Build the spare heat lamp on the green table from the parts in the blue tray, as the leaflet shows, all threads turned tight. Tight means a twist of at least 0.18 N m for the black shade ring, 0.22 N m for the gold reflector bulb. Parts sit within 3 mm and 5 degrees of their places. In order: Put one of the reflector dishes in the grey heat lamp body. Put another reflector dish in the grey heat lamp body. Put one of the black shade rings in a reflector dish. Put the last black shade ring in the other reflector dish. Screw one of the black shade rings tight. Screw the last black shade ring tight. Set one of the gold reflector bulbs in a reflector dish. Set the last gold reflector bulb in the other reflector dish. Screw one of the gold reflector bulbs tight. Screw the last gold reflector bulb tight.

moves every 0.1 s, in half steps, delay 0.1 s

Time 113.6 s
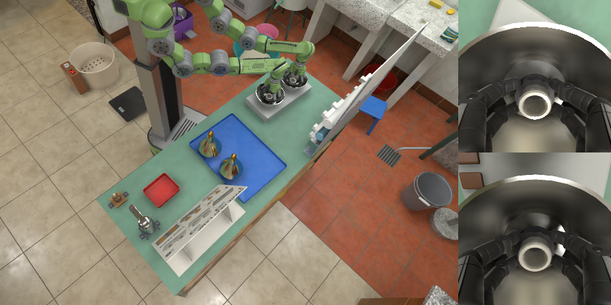C562 R588820512500600500566500425036t519475646i518526646m482527646r482474646e511750502 L626821544501600500592500462036t519526646i518474646m482473646r482527646e551764566

L496496500500524500500
L496496500500522500500
L496496500500514500500
L496496498500506500500
hold
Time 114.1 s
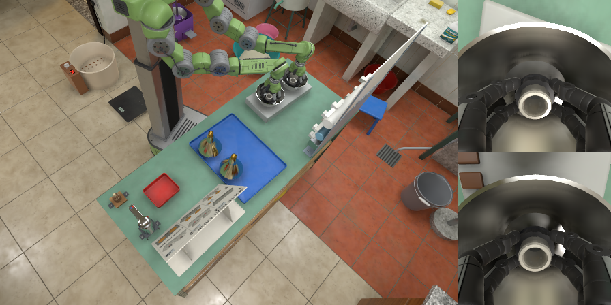C562 R588820512500600500566500425036t519475646i518526646m482527646r482474646e511750502 L626821544501600500584499446036t519526646i518474646m482473646r482528646e551765566

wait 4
R496494500
L496496500t499492498i501512496m501513496r501486496
Lt499493498i501511497m501512497r501487497
hold
Lt500495499i500509498m500509498r500490498
Lt500498499i500503499m500503499r500497499
L496496500500502500500t500501500i500499500m500499500r500501500
Lt500501500m500499500r500501500
L496496500500492498500t500502500i500498500m500498500r500502500
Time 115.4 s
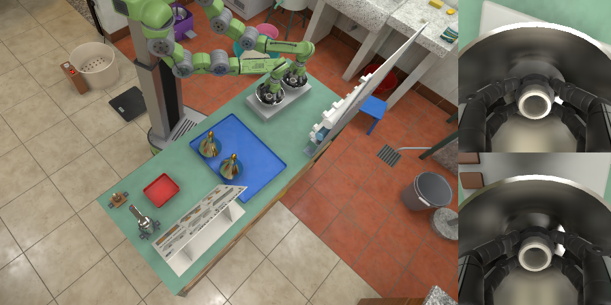C562 R588820512500600500566500425036t519475646i518526646m482527646r482474646e511750502 L626821544500600500584500445039t519528646i518473646m482472646r482529647e551765566

L496496498500450498500t500502500i500498500m500498500r500502500
L496498498500406500500t500505500i500494500m500494500r500505500
L496498498500386500500t500505500i500493500m500494500
L496498500500382500500m500496500
L496496500500382500500i500498500
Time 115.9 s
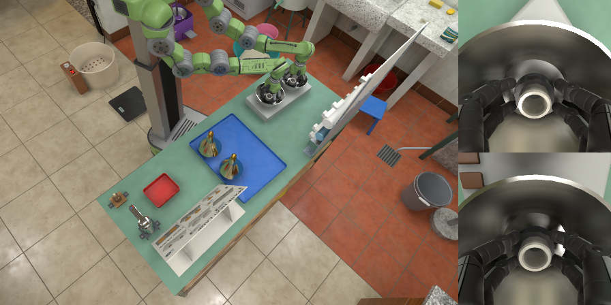C562 R588820512500600500566500425036t519475646i518526646m482527646r482474646e511750502 L626820544501600500600499510050t519533646i518467646m482466646r482533647e551763566

L496496500500382500500
L496498498498382500500
L496498500498382500500
L496496500500380500500
L496496500500380500500
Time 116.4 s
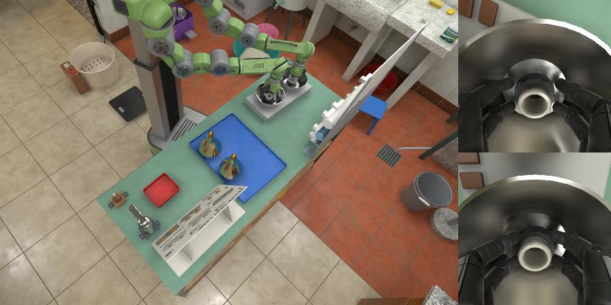C562 R588820512500600500566500425036t519475646i518526646m482527646r482474646e511750502 L626820544500600500538500593052t519534646i518466646m482466646r482534647e551760566

L496496500500382500500e502488498
L496496500500390500500t500498500i500502500m500503500r500497500
L496498500500430500500t500496500i500505500m500505500r500495500
Lt500496500
Lt500496500i500504500m500505500r500495500
